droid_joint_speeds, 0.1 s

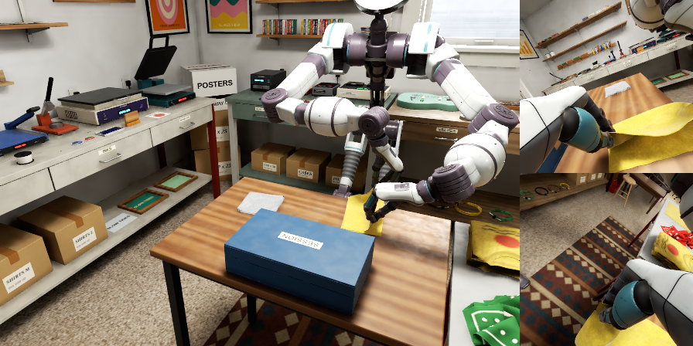R joints 89 16 -80 95 75 -78 -20, 598 143 865, 0 -32 -95, -10 94 -32, 0, tips 20 49 154, 28 64 155, 6 62 155. L joints 82 36 -61 60 120 -70 -68, 821 173 864, -13 -36 -92, -24 92 -32, 0, tips 22 -52 154, 33 -66 156, 6 -60 154. Torso joints 475. Base. Camera 1824 294 1456, -80 -42 -42, -45 89 -2

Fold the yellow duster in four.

[0.02, -0.08, -0.03, -0.11, 0.03, -0.09, 0.02, 1.00, 0.000, 0.000, 0.000, 0.000, 0.000, 0.000, 0.000, 0.000, 0.000, -0.03, -0.01, 0.01, -0.05, 0.00, -0.02, -0.06, 1.00, 0.000, 0.000, 0.000, 0.000, 0.000, 0.000, 0.000, 0.000, 0.000, 0.000, 0.000, 0.000, 0.00]
